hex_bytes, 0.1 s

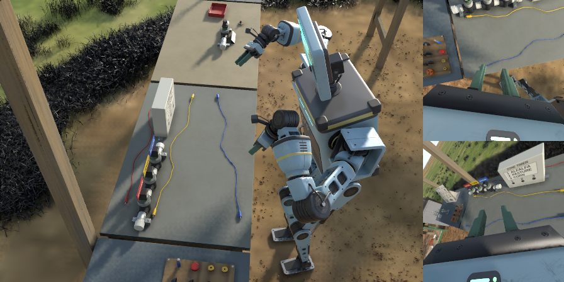R 151 1167 1635, -72 50 -48, -29 41 86, 34. L 182 1151 1055, -43 89 16, 48 8 87, 34. Base. Camera 1540, 1 73 69, 100 -1 0

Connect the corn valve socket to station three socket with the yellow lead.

7D781F8E57C27CA809B067A176B88C8977A0785B20800800800
